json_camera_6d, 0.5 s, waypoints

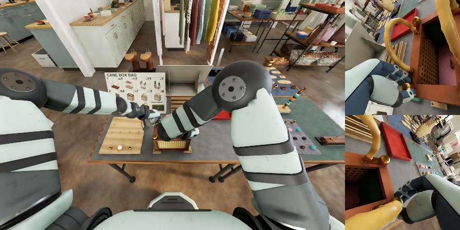R 88 113 601, 1 64 77, 83 -44 36, 14, tips 13 26 104, 20 53 105, 4 53 105, -9 36 47. L -93 46 658, 0 64 77, -71 54 -44, 13, tips 15 -28 104, 20 -52 105, 5 -56 105, -8 -35 47. Base. Head 0 50. Camera 682, 0 -64 -77
{"right": {"position": [0.088, 0.113, 0.601], "rotation": [-0.565, -0.631, 0.531, 0.825, -0.438, 0.356], "gripper": 0.014, "thumb": [0.013, 0.026, 0.104], "index": [0.020, 0.053, 0.105], "middle": [0.004, 0.053, 0.105], "ring": [-0.009, 0.036, 0.047]}, "left": {"position": [-0.093, 0.046, 0.658], "rotation": [0.702, 0.549, -0.454, -0.713, 0.543, -0.445], "gripper": 0.013, "thumb": [0.015, -0.028, 0.104], "index": [0.020, -0.052, 0.105], "middle": [0.005, -0.056, 0.105], "ring": [-0.008, -0.035, 0.047]}, "base": [0.000, 0.000, 0.000], "head": [-0.001, 0.879]}

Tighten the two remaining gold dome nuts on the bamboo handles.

{"right": {"position": [0.088, 0.113, 0.600], "rotation": [-0.851, -0.400, 0.341, 0.525, -0.657, 0.541], "gripper": 0.020, "thumb": [0.014, 0.022, 0.104], "index": [0.021, 0.056, 0.106], "middle": [0.004, 0.056, 0.105], "ring": [-0.008, 0.035, 0.048]}, "left": {"position": [-0.093, 0.046, 0.658], "rotation": [0.955, 0.228, -0.189, -0.296, 0.735, -0.610], "gripper": 0.018, "thumb": [0.015, -0.024, 0.104], "index": [0.020, -0.055, 0.105], "middle": [0.005, -0.059, 0.106], "ring": [-0.008, -0.035, 0.048]}, "base": [0.000, 0.000, 0.000], "head": [0.001, 0.879]}
